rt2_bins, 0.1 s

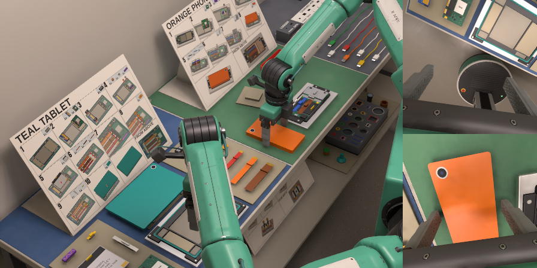R 482 -266 18, 0 0 -100, -26 -97 0, 94. L 511 246 227, 0 0 -100, 0 -100 0, 110. Base. Camera 137 1173 1318, 28 -70 -66, -94 -34 -4

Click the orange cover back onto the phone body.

0 128 128 127 128 127 128 129 128 128 128 128 128 128 0 128 128 128
